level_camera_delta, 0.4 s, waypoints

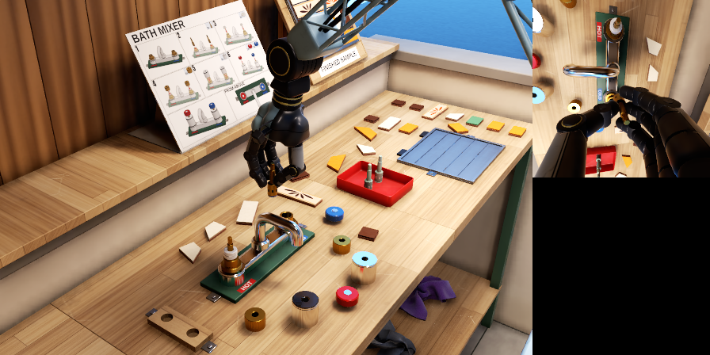R 6 619 1112, -16 98 12, -79 -19 58, 7, tips 0 -15 175, 30 5 176, 0 15 179, -30 2 176. Camera 820, -1 49 87, 100 2 0

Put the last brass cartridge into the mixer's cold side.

R532562537500500500493t500506498i500500500m500489496r500500500
